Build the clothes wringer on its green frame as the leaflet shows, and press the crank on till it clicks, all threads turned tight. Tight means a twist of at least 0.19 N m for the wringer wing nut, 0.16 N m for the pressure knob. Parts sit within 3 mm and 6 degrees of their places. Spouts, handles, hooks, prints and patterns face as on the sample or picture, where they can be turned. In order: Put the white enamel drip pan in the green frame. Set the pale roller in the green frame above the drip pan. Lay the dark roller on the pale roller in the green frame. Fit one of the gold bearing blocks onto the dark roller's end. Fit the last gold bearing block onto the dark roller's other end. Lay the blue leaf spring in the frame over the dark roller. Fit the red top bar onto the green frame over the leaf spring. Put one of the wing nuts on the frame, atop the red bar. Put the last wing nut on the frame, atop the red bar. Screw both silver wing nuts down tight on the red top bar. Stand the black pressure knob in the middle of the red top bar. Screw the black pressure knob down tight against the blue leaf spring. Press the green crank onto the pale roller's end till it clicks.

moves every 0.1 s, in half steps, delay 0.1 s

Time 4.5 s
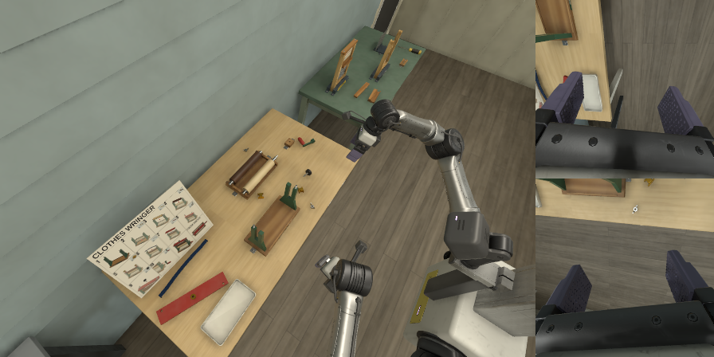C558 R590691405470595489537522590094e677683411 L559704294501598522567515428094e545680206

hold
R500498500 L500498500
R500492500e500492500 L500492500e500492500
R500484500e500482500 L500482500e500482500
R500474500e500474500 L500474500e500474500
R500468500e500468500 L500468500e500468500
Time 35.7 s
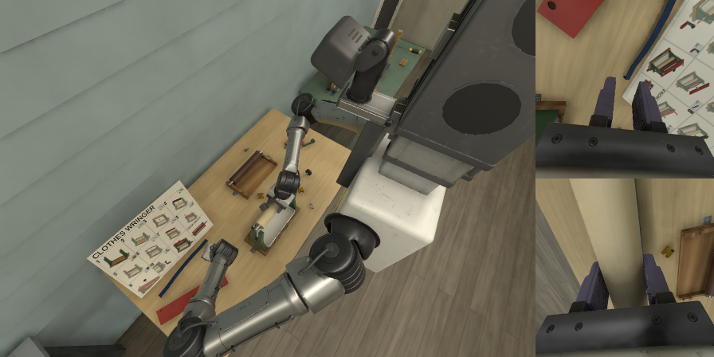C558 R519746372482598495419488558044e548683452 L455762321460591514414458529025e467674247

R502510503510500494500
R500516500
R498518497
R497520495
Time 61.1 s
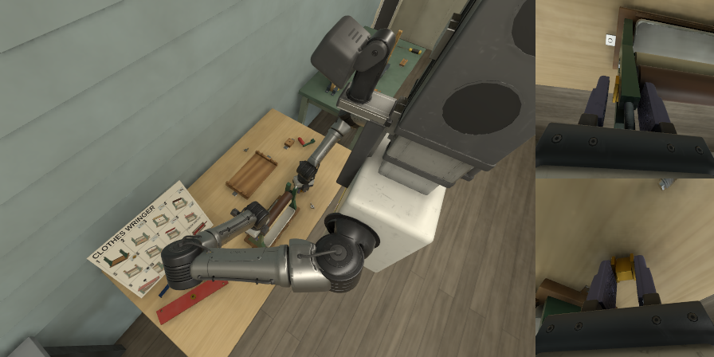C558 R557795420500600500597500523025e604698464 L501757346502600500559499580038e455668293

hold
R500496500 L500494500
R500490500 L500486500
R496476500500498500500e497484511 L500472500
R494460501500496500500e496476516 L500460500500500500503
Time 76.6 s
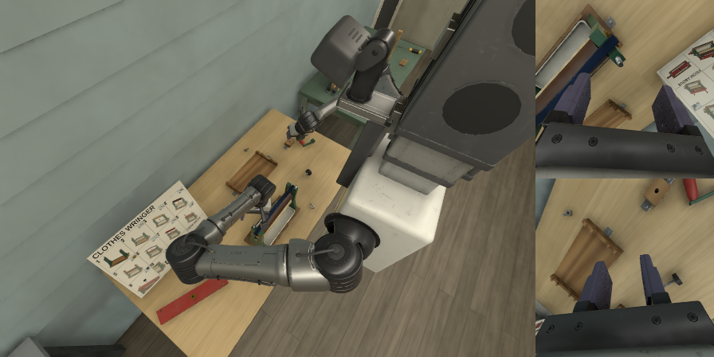C558 R541744469474591533595518526038e621664479 L495735353483597484402481492078e457673295

L449488459509462506500
L452494456508462509500
L454504455508464509500
L455514457508464509500e505494439
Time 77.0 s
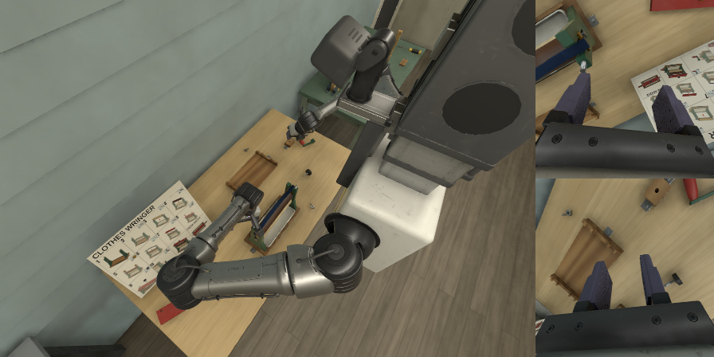C558 R541744469474591533595518526038e621664479 L484733344482597485409477465078e456670280

L458522458508462509500e508498444
R500500500 L462530460510462508500e513506448
L465538458510464508500e517512447
L465542458507464507500e516512450
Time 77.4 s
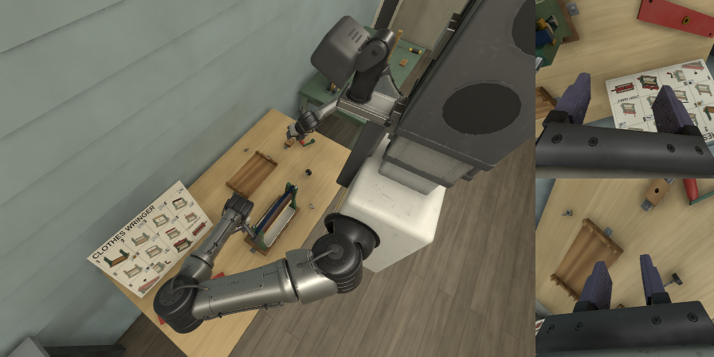C558 R541744469474591533595518526038e621664479 L476737336479597486423475441078e458670268

L465542458507464507500e517510455
L465542458510464508500
L465540458510464508500
L465540458508464509500
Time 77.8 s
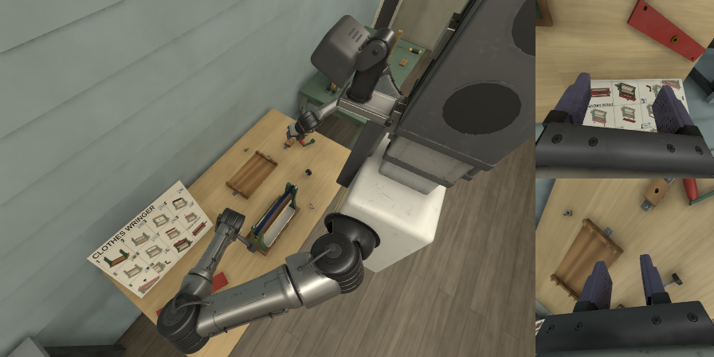C558 R541744469474591533595518526038e621664479 L468746327478597486443476422078e462673258

L466540460508464509500
L468542459510464508500
L466542460510464508500
L466542460508462509500
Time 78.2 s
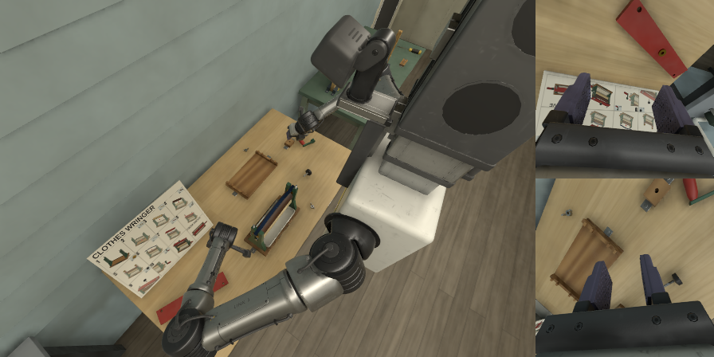C558 R541744469474591533595518526038e621664479 L461754318476596486466478408078e466675251

L466542460507464507500
L466542460509464506500e511506484
L466542460510464508500
L467542461508464509500
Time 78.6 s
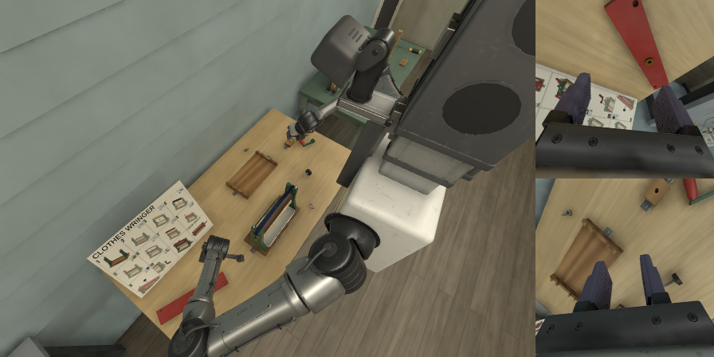C558 R541745469474591533595518526038e621664479 L454763310474595485493483402078e469677247

L469544460508464509500
L469544460510464508500
L468544459510464508500
L466542460510464508500
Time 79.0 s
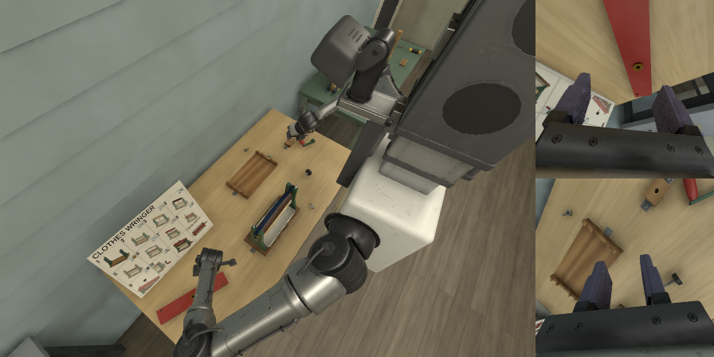C558 R541744469474591533595518526038e621664479 L447772302472595484519489402078e472680244

L467540461508464509500
L472536466507468507500
L478532471506474506500e502510503
L482524478505480504500
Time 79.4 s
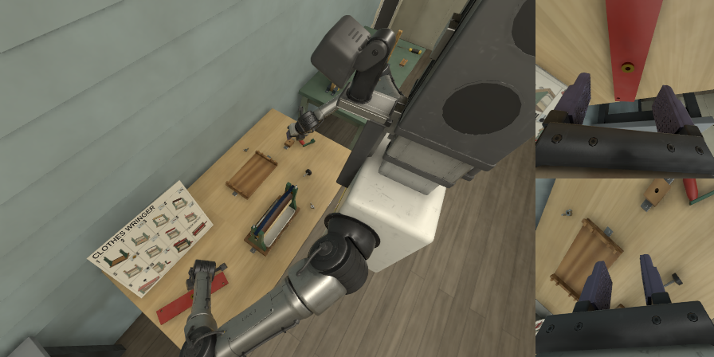C558 R541744469474591533595518526038e621664479 L441780294471594483544497410078e474684243

L486516485504486502500
L493508493
hold
hold
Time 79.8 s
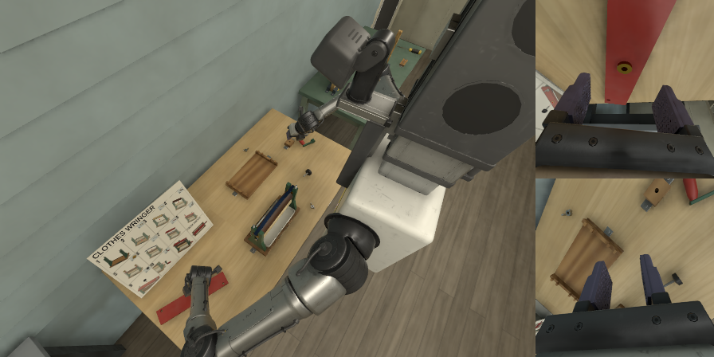C558 R541744469474591533595518526038e621664479 L438784290471594482553500415078e474685244

L500500500
hold
L499504498
L496510498
L493520497498498501500
L491528496
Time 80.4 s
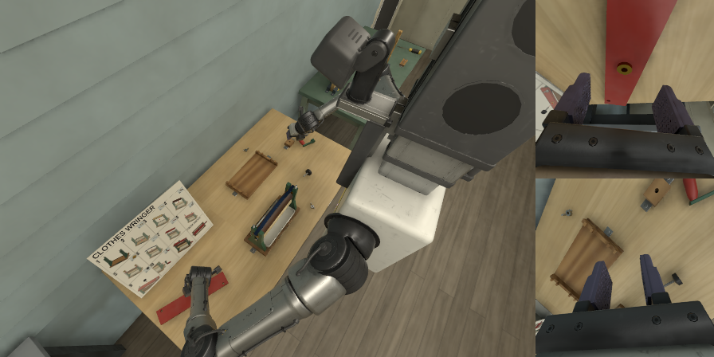C558 R541744469474591533595518526038e621664479 L438785290471594482553500415078e474685244

L491534496
L489538493501500502500
L489536493
L491530494
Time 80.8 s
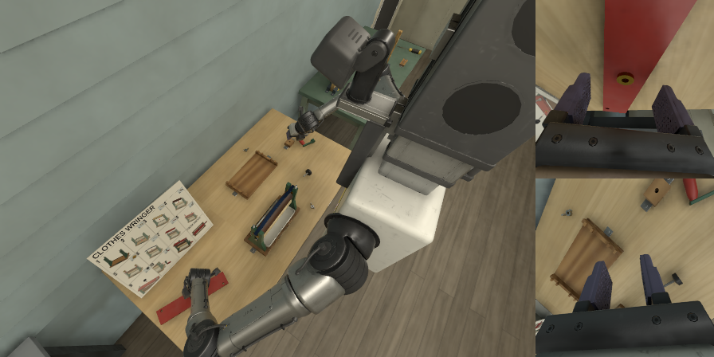C558 R541744469474591533595518526038e621664479 L435792289471594481554500416078e475689248

L493520497500500500460
L496514498500500500460
L497508499500500500460
L499504498
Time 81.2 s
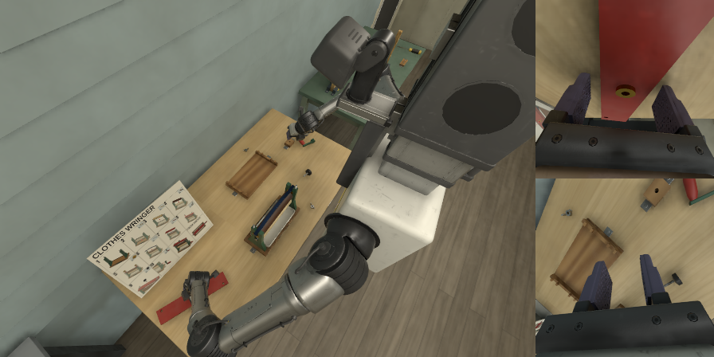C558 R541744469474591533595518526038e621664479 L434797288471594482554500416078e475692250

L500500500500500500460
L500500500500500500460
L500500500500500500460
L500500500500500500490
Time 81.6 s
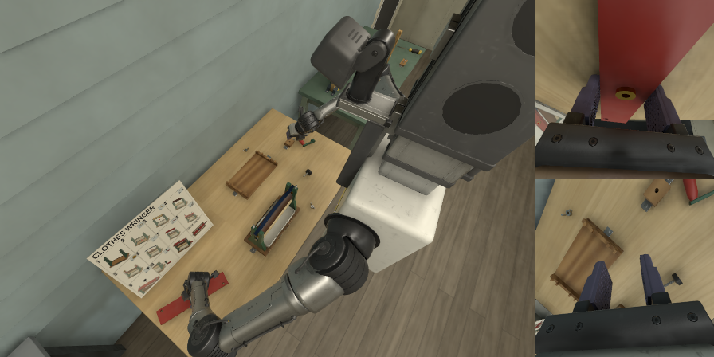C558 R541744469474591533595518526038e621664479 L434797288471594482554500416056e476693250

L500500500500500500490
L500500500500500500490
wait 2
L500496500
L500490500
L501478502500502500500
L502466503500504500500
L508454509500510500500e492468479
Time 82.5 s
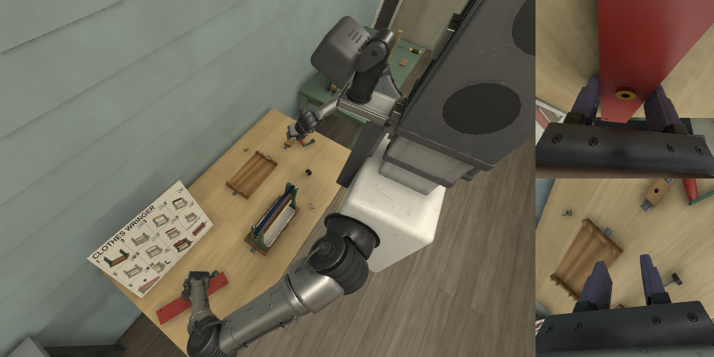C558 R541744469474591533595518526038e621664479 L434795288471594482553500415056e475692249

L515450517500516500500
L521450527500524500500
L528452534500532500500
L533454539500536500500
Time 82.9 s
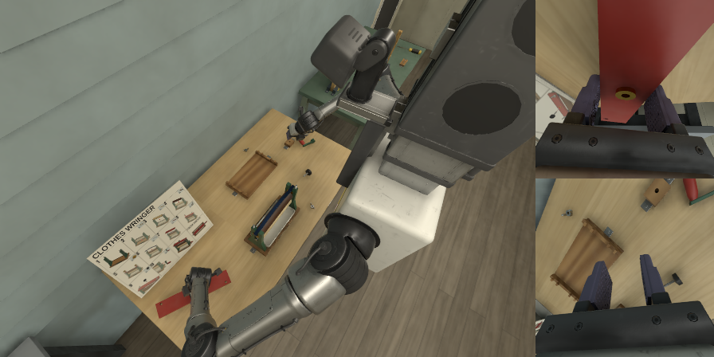C558 R541744469474591533595518526038e621664479 L437786291469594485544500410056e474685244

L536456539500538500500
L537458541500540500500
L535456542500540500500
L535456542499538498500e491478496
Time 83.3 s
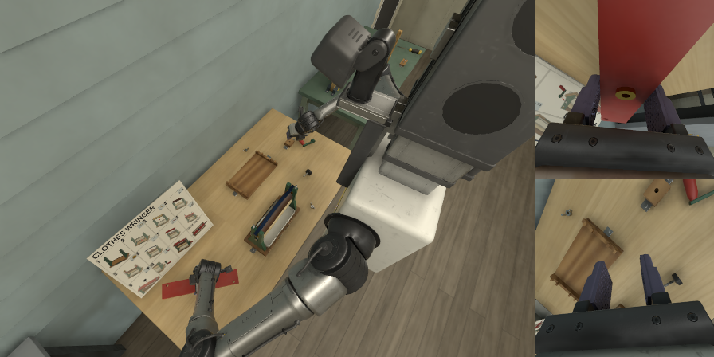C558 R541745469474591533595518526038e621664479 L444776300465594494518500402056e474681241

L538458543499538498500e490480499
L538458543500540500500e492482498
L538458540500540500500
L537456541500540500500
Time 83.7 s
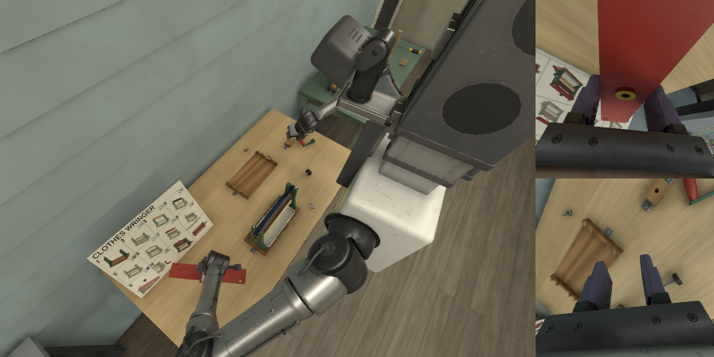C558 R541744469474591533595518526038e621664479 L452768308465594503489500401056e472677240

L536456544502540499500
L538458543502540499500
L537458541500538500500
L539458542500538500500
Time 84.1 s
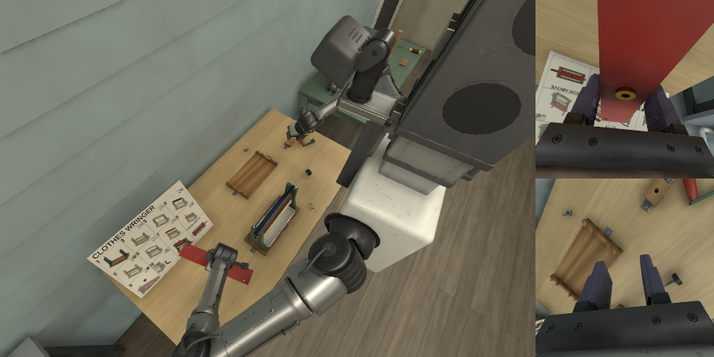C558 R541744469474591533595518526038e621664479 L460759317468594514461500408056e471674240

L538456543500540500500e485484514
L539456542500540500500e484484517
L537456541500540500500e484484519
L541458540500540500500
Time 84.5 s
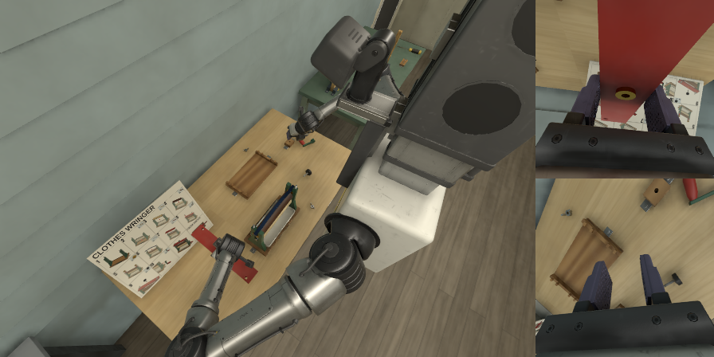C558 R541745469474591533595518526038e621664479 L468750326473594522437500422056e468671243

L539458542500540500500
L540456543500540500500
L539456542500540500500
L541462540500540500500
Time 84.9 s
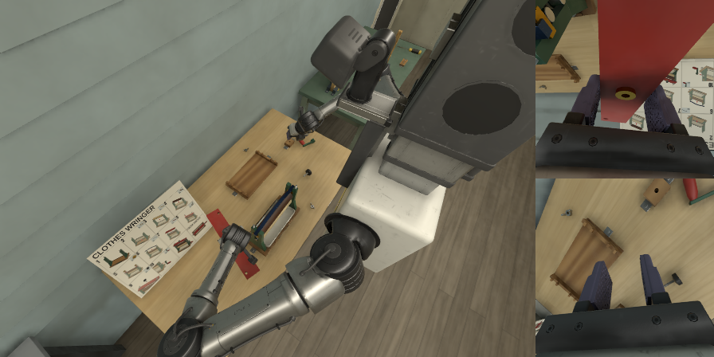C558 R541744469474591533595518526038e621664479 L476741334480594528417500444056e465669247

L544468541499540498500
L548476544499540498500e478492549
L549482545502538499500e478494553
L551490546502538499500
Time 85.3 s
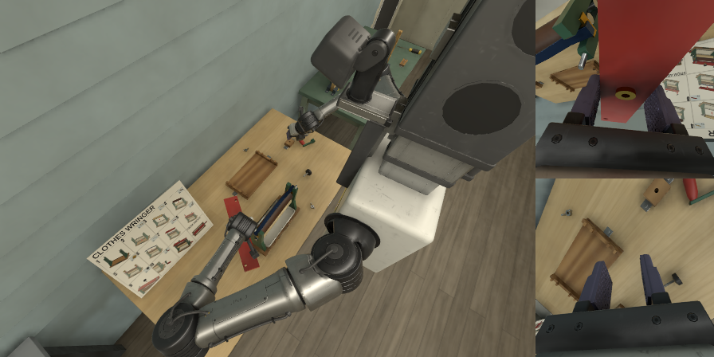C558 R541744469474591533595518526038e621664479 L485734343490594532405500470056e461667255

L553494545500538500500
L554496547500540500500
L553496545500540500500
L553496545500540500500
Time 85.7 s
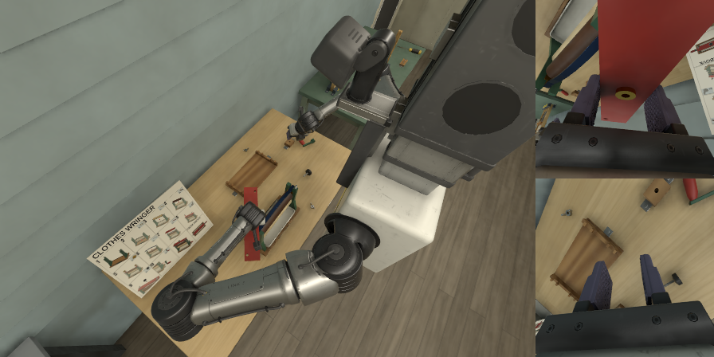C558 R541744469474591533595518526038e621664479 L496733352499594534400500497056e457668268

L553496545500540500500e490498576
L554496547500540500500e492496580
L554496547502538499500e496496578
L553500545502538499500
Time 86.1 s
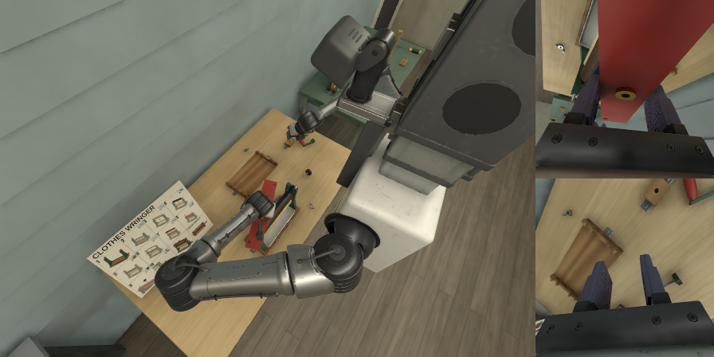C558 R541744469474591533595518526038e621664479 L507732362509594533403500526056e455668283

L549504542500538500500
L542510538500534500500
L533516531500526500500
L522520521500518500500
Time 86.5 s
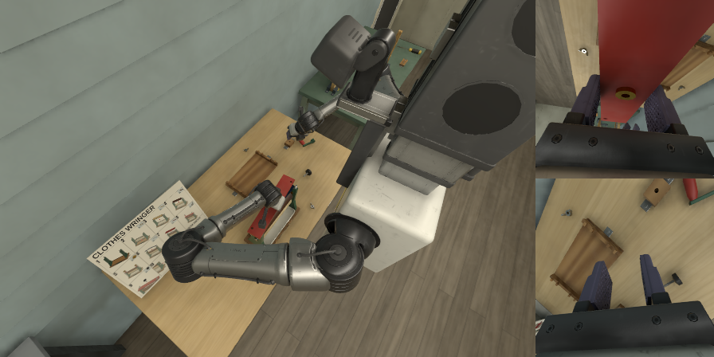C558 R541744469474591533595518526038e621664479 L517733370517594530414500550056e456668298

L516520514500512500500
L507518507
L502512503
L500506500
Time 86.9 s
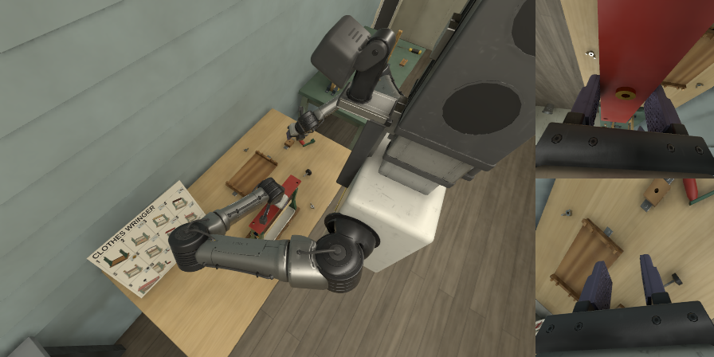C558 R541744469474591533595518526038e621664479 L521738374520594528419500558056e458671304

hold
hold
hold
L498500501
hold
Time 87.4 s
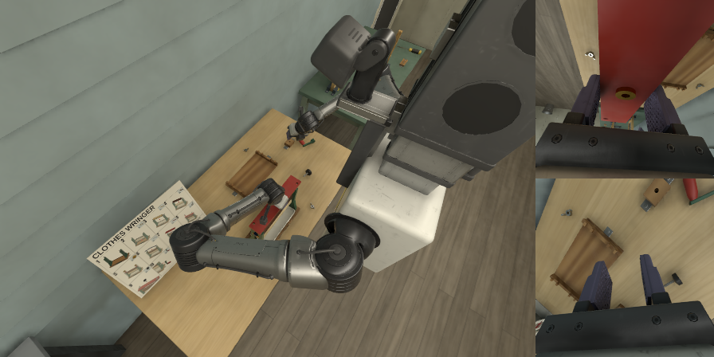C558 R541744469474591533595518526038e621664479 L521739374520594528419500558056e458671304

L498502501
L501504502
L501508502
L500512500
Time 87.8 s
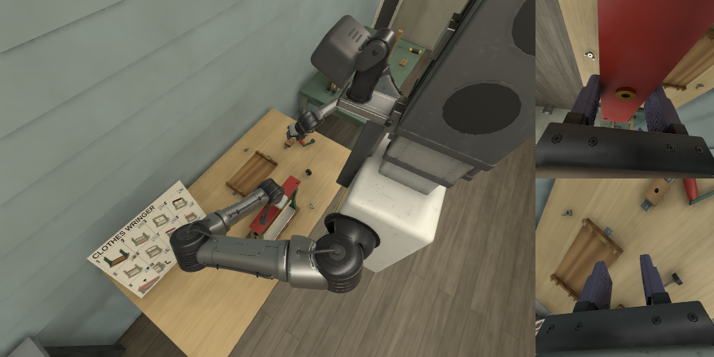C558 R541744469474591533595518526038e621664479 L521739374520594528419500558056e458672304

L500510500
L500508500
hold
hold
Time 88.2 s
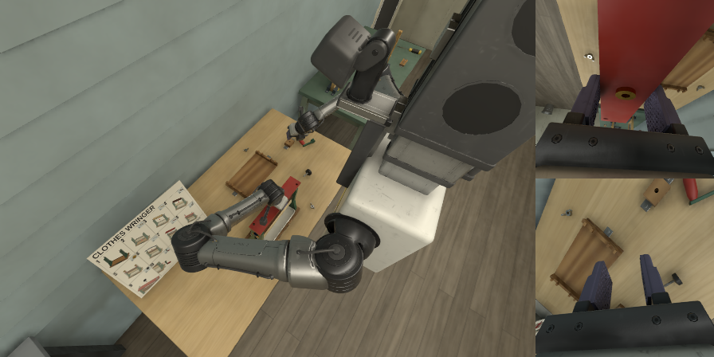C558 R541744469474591533595518526038e621664479 L521742374520594528419500558056e459673304

hold
L500504500
L500510500
L500516500
L500520500
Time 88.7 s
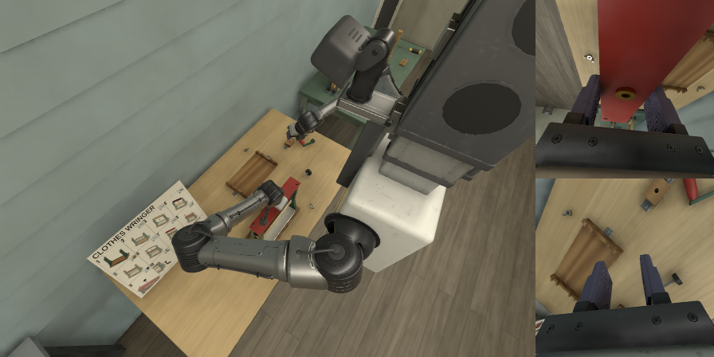C558 R541744469474591533595518526038e621664479 L521743374520594528419500558056e459674304

L499518498
L500514500
hold
hold
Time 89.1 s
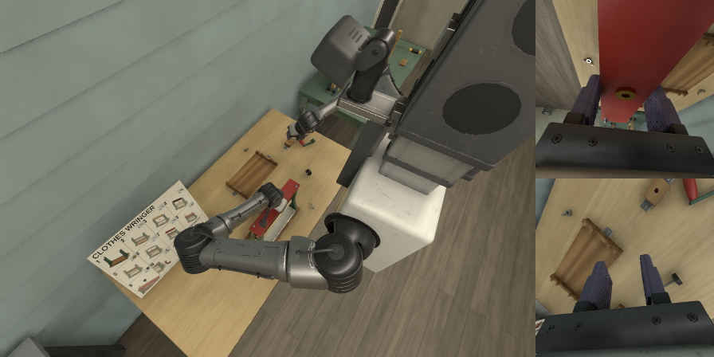C558 R541744469474591533595518526038e621664479 L521746374520594528419500558056e460676304

hold
R496500500502496499500 L500500500500500500518
R492498502501492497500
R484496505501488497500
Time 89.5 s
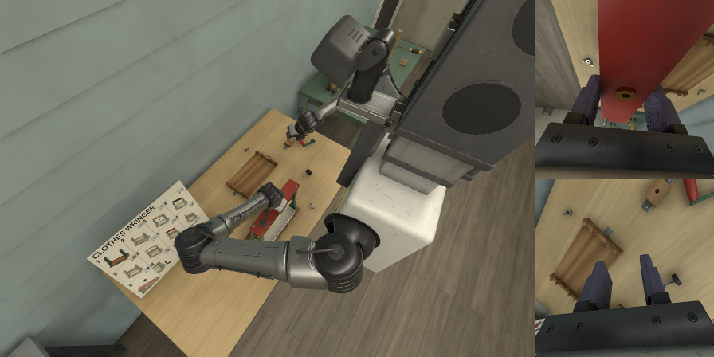C558 R541744469474591533594517528038e621664479 L521747374520594528419500558056e460677304

R478494506500482496500
R469492507500474493500e478490506
R465490507501468490500
R460490511501464490500
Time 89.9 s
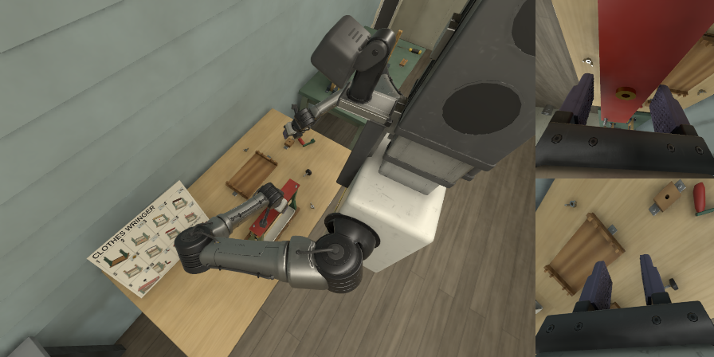C558 R536743470473592529590514542038e618664479 L521747374520594528419500558074e460677304

R460492511499464491500
R460490511499464491500
R460488511501464490500
R460490511501462490500 L499494498
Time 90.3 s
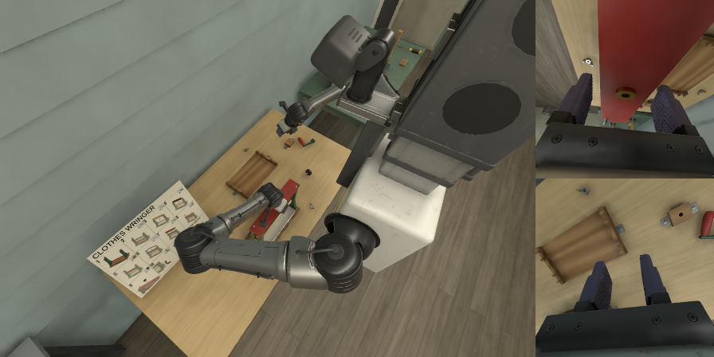C558 R527741472472594522577508563038e612662480 L521747374520594528419500558074e460677304

R459490509501462490500 L497488495
R460490511501464490500 L493478493e490478495
R460490511501464490500 L488470488
R460490511501462490500e459488502 L475462482499496503500
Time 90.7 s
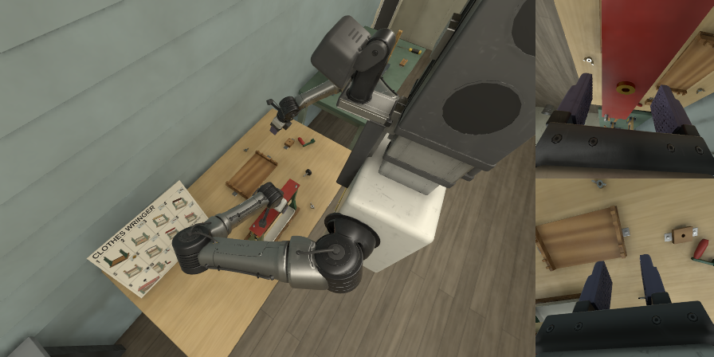C558 R519739475474595516558502581038e605662481 L520744373520594528419500558074e459675303

R460490508501462490500 L463460474500492504500
R459490509501464490500 L447462467500490507500
R461492510501464490500 L432466462497486511500
R460492511499464491500 L416472455497482514500
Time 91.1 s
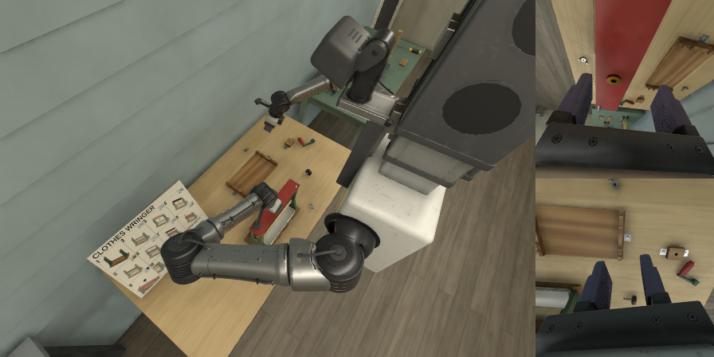C558 R511737477478597510535498594038e596660481 L511736367515595529416497553074e455667296

R460490511499462491500 L407478451498478515500
R459492509501462490500 L403480449498478515500e495460419
R461490510501462490500 L403482449498478515500e499460421
R460490511501464490500 L400480448497478518500e504462425
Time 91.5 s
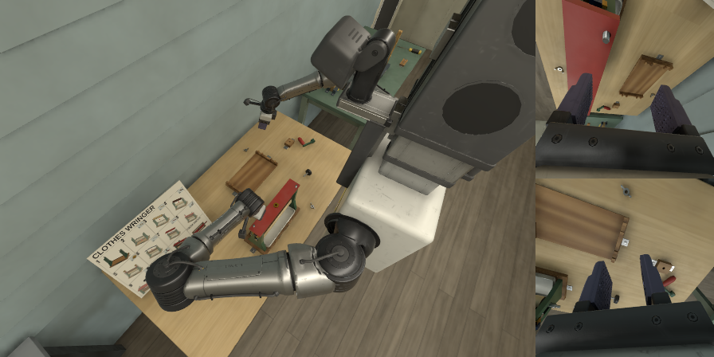C558 R502736479482598505508497600038e587659480 L492731358500596528409488540074e453659280

R461492510501464490500 L402480447497478518500e508468429
R461492510501464490500 L403480449496478516500e509468431
R461492510501462490500 L403480449498476515500e514474438
R461490512501462490500 L402480447499476517500
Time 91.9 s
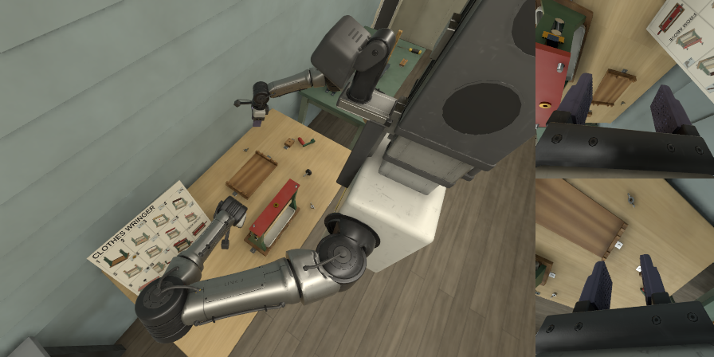C558 R494734481489599501482497598038e577659477 L472727347484596525406478526074e455652265

R460490511501464490500 L402480447497478518500
R462492511501464490500 L404480451496478516500
R464494510501466490500 L411480454498480515500
R470496509500472493500 L425484457498482513500
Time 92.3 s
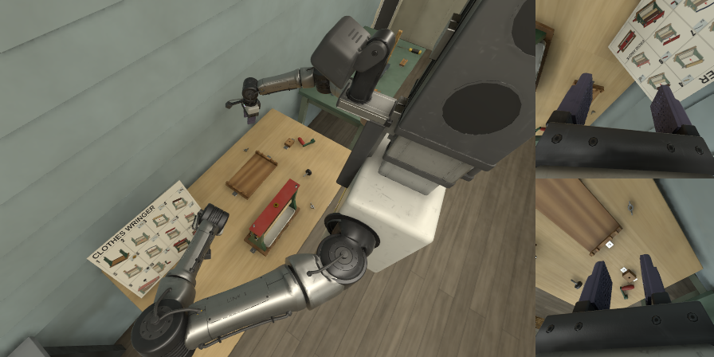C558 R486732483496600500457498590038e566659473 L452723336470593520406467511074e458648253

R474496507501478495500 L439486465497486511500e510488478
R483498506501484497500 L459490478498490508500e505488485
R489500505501490497500 L473494486499494505500e503494493
L489498493501496502500e502500496
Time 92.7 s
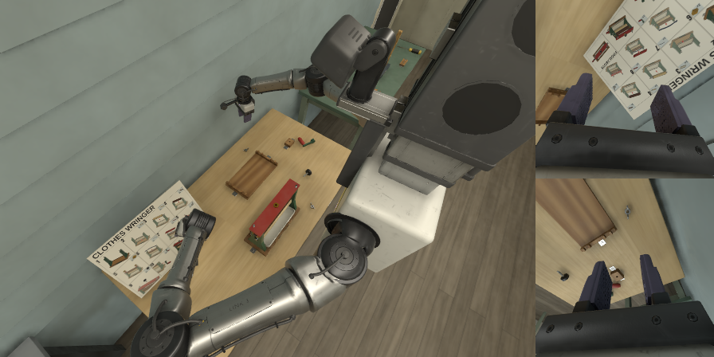C558 R481731485500600500444500583038e557660468 L440720330461591515408460503074e461646247

R500500500500498500500
R500500500
hold
hold
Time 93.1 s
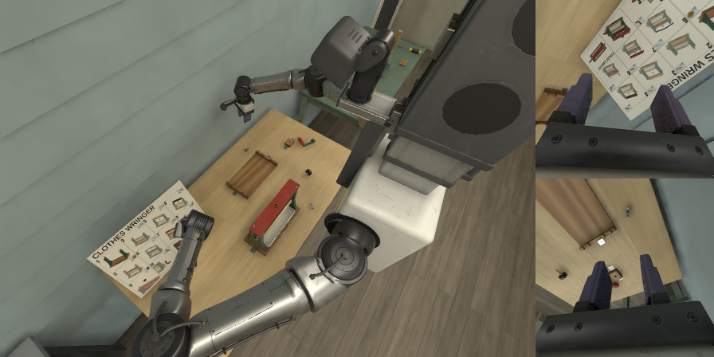C558 R481731485500600500443500582038e557660468 L440720329461591516408460502074e461646247

R500506500 L500506500
R500514500e497512499 L501516502e499514503
R500526500e498524501 L500526500e498526501
R500536500e500536500 L502536499e500538500
R503546501e499542498 L502544499e498544501
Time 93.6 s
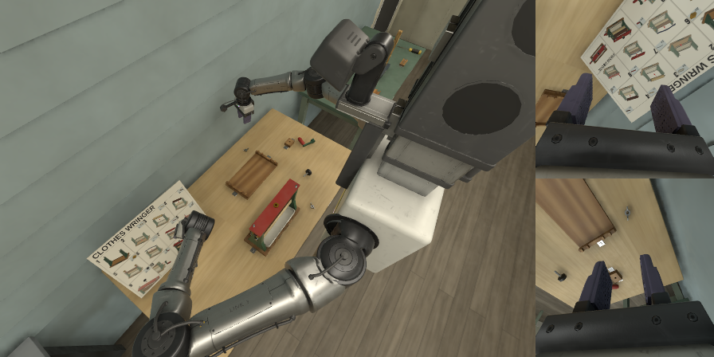C558 R481734485500600500443500582038e557663468 L440723329461591516408460502074e461648247

R500548500e498542497 L500548500e498542504
R500548500e497544499 L500548500e498544504
R500546500e500546500 L500546500e498546501
R500544500e500544500 L500544500e500546500
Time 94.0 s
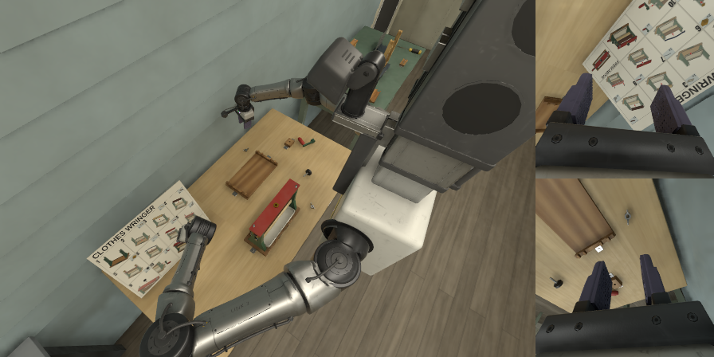C558 R481744485500600500443500582038e556671467 L440732329461591516408460502074e461657248

R500542500e500542500 L500540500e500542500
R499542498e500542500 L500542500e500542500
R500544500e500544500 L500544500e498544501
R500546500e500546500 L500546500e498546501
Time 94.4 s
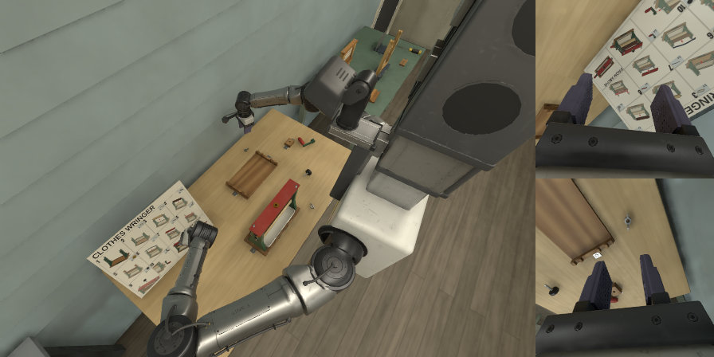C558 R481753485500600500443500582038e556681467 L440741329461591516408460502074e461666247

R500546500e500546500 L500546500e500548500
R500542500e500544500 L500542500e500544500
R500538500e500540500 L500540500e500540500
R500538500e500538500 L500538500e500538500
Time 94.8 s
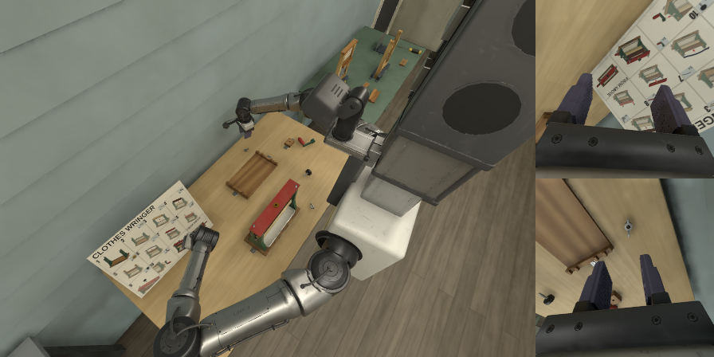C558 R481762485500600500443500582038e556690467 L440751329461591516408460502074e461675247

R500538500e500538500 L500538500e500538500
R500536500e500538500 L500536500e500538500
R500536500e500536500 L500536500e500536500
R500536500e500536500 L500536500e500536500
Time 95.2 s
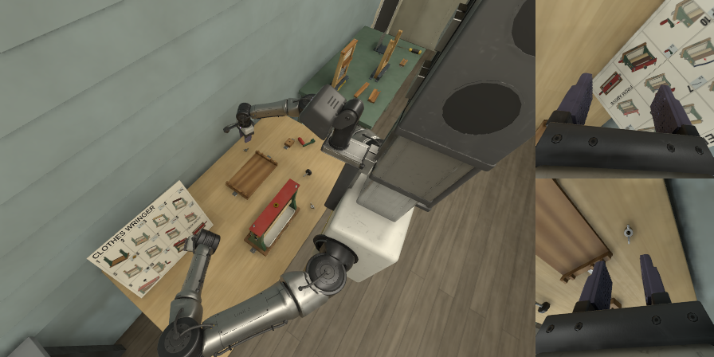C558 R481770485500600500443500582038e556698467 L440758329461591516408460502074e461683247

R500538500e500536500 L500538500e498538501
R500538500e500538500 L500538500e500540500
R500538500e500538500 L500538500e500538500
R500536500e500538500 L500536500e500536500
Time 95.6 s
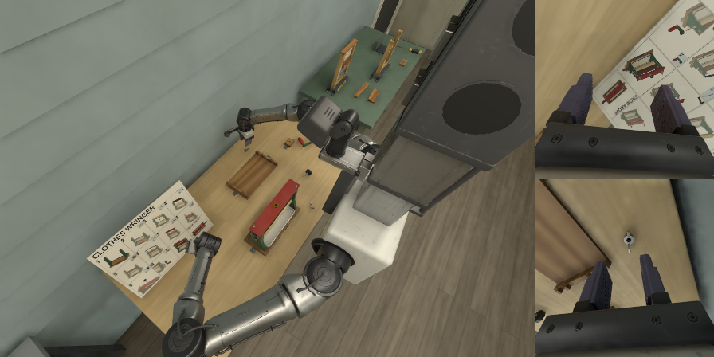C558 R481778485500600500443500582038e556705467 L440766329461591516408460502074e461691247

R500536500e500536500 L500536500e500536500
R500530500e501532502 L500530500e500534500
R500522500e503528505 L500522500e501530497
R500510500 L500510500
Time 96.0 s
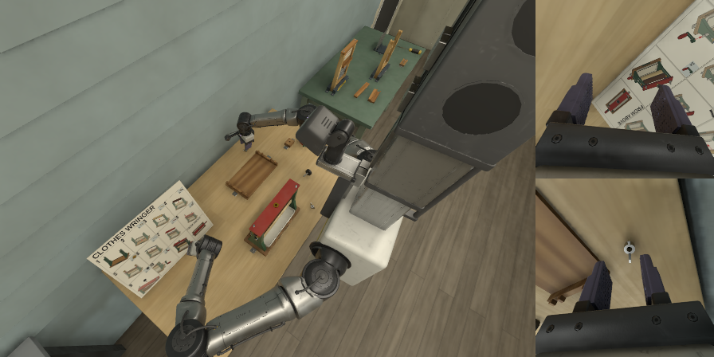C558 R481785485500600500443500582038e556713467 L440773329461591516408460502074e461698247

hold
hold
hold
hold
